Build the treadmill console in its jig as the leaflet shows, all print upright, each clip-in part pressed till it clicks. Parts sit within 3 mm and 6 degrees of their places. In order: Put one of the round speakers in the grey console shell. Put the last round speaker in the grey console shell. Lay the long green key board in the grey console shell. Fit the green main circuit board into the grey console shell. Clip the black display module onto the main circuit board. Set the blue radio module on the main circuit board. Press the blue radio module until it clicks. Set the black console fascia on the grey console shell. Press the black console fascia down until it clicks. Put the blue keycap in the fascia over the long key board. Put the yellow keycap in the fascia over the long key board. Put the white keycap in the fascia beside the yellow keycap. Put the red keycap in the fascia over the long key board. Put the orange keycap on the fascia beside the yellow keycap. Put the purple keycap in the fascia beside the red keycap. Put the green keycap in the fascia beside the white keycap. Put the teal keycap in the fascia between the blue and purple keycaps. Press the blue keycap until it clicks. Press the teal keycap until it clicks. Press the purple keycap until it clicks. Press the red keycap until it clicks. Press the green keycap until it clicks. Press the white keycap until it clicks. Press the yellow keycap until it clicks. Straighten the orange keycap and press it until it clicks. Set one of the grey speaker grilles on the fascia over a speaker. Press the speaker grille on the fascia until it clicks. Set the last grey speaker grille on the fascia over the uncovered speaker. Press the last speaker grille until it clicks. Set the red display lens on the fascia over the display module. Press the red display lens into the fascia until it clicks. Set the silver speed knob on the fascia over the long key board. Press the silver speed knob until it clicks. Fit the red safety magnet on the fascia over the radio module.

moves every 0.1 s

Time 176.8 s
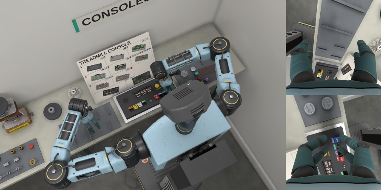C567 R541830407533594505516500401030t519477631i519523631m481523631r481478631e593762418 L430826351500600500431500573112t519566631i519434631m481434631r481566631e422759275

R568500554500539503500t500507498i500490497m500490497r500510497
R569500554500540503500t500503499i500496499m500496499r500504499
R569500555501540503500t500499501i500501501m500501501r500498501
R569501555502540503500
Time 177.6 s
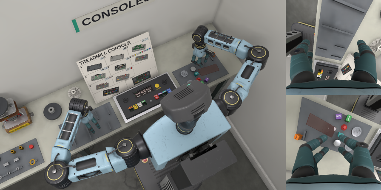C567 R588830444517597481429499430027t519478631i519521631m481521631r481479631e633760405 L430826351500600500431500573112t519566631i519434631m481434631r481566631e422760275

R567500553504538501500
R563503549504536501500
R555509543504531500500
R541518532503523500500
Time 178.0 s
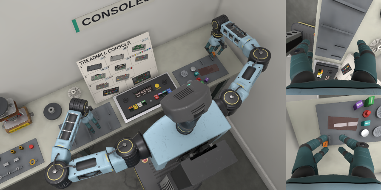C567 R609832461507598479406499465027t519478631i519521631m481521631r481479631e635760404 L430826351500600500431500573112t519566631i519434631m481434631r481566631e422760275

R525527520502514499500
R512530509502507499500
R505527503
R501518500
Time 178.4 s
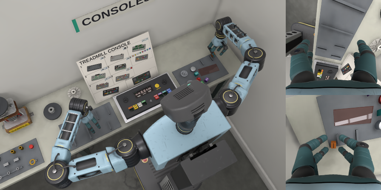C567 R614842465505598479404500473027t519478631i519521631m481521631r481479631e632764406 L430826351500600500431500573112t519566631i519434631m481434631r481566631e422760275

R500509499
hold
hold
hold
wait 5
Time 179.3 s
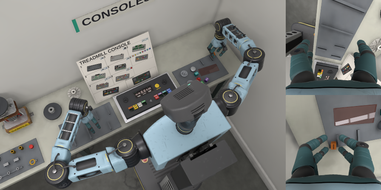C567 R614843465506598480404500473027t519478631i519521631m481521631r481479631e631765406 L430826351500600500431500573112t519566631i519434631m481434631r481566631e422760275

R499499499
hold
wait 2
R500505498
R500511498
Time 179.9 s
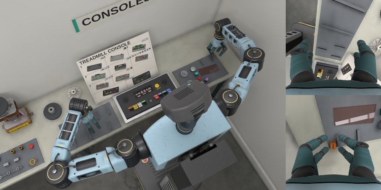C567 R613844465506598480404500473027t519478631i519521631m481521631r481479631e631765406 L430826351500600500431500573112t519566631i519434631m481434631r481566631e422760275

R500516498
R500515498
R500510499
Rt500505500i500495500m500495500r500505500
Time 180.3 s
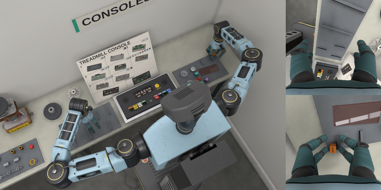C567 R613849464506598480404500473027t519478631i519521631m481521631r481479631e630767407 L430826351500600500431500573112t519566631i519434631m481434631r481566631e422760275

hold
Rt500505500i500495500m500495500r500505500
Rt500501499i500498499m500498499r500502499
Rt500509497i500487495m500487495r500513495
